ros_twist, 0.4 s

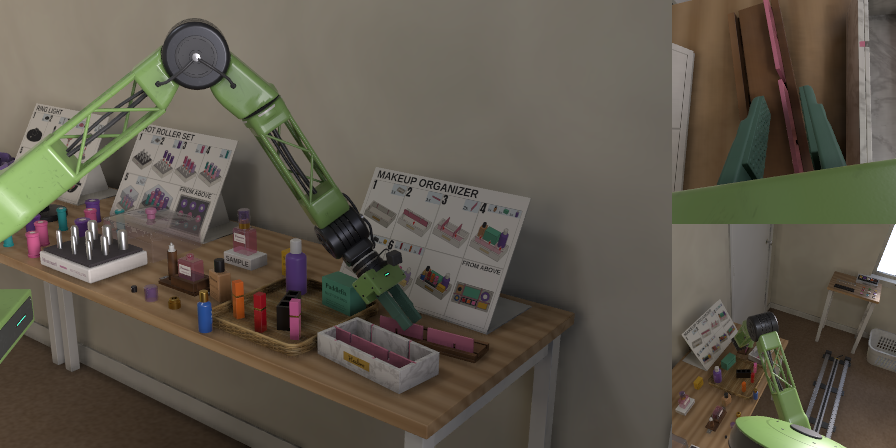R 1018 24 42, 59 -40 -70, -55 -83 1, 30. Base. Camera 832 -1494 745, 2 95 -31, 100 -2 0

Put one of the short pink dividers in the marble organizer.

twist: {linear: {x: 0.001, y: 0.000, z: -0.022}, angular: {x: 0.00, y: 0.00, z: 0.00}}
gripper: {position: 0.030}
cmd_vel: {linear: {x: 0.000, y: 0.000}, angular: {z: 0.000}}
